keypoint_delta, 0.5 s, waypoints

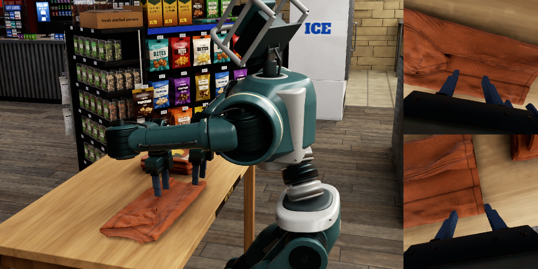R -26 644 1587, -9 100 2, 35 2 94, 60. L -146 631 1466, 5 100 -2, 37 -1 93, 51. Base. Camera 688, -1 29 96, 100 2 0

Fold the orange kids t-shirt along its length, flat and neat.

R489499494513502496513501496 L502510657499501511492501495 B500500500
